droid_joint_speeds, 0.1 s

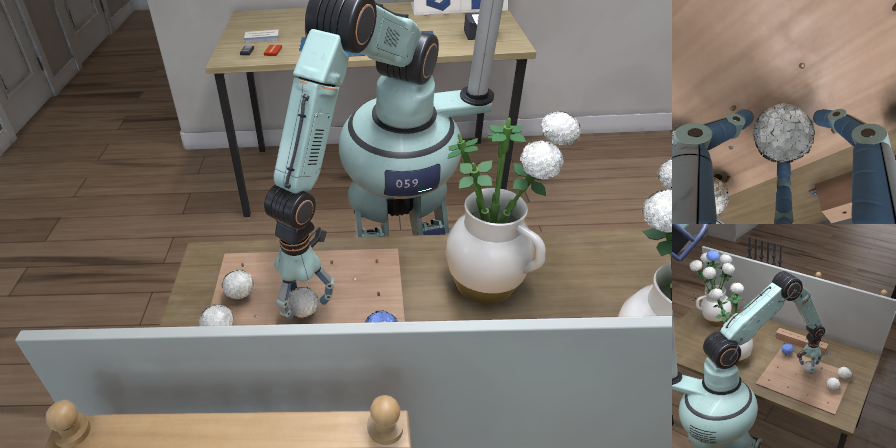R joints 38 48 100 10 26 -67, 381 -319 50, 1 -1 -100, 94 35 1, 76, tips 0 -47 147, 40 23 147, -40 23 147. Torso joints 285. Base. Camera 1233 -304 930, -78 6 -63, 13 99 -6

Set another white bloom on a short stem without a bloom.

[-0.01, 0.01, -0.04, -0.05, 0.06, 0.06, 0.44, 0.000, 0.009, 0.000, 0.000, 0.000, 0.000, 0.000, 0.000, 0.000, 0.000, 0.000, 0.000, 0.00]
